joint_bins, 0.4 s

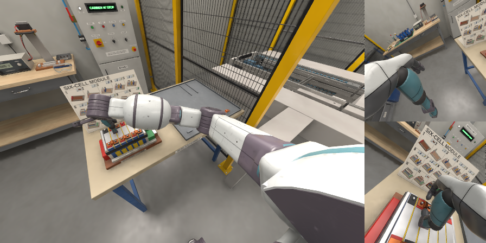R joints 77 19 -66 101 25 -92 63, 738 83 113, 3 -3 -100, 100 4 3, 19, tips 24 31 133, 25 86 135, 9 54 92. L joints 61 120 -41 135 77 -53 57, 456 519 330, 1 0 -100, -94 -34 0, 119, tips 21 14 152, 30 -130 154, 6 -130 154. Torso joints 506. Base. Head -28 46. Camera 169 -38 617, 61 -33 -72, -47 -88 0

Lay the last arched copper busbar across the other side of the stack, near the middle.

130 132 133 135 133 123 125 40 128 128 128 128 128 128 128 128 128 128 128 128 128 128 128 128 255 128 128 128 128 128 128 128 128 128 128 128 128 128 128 128
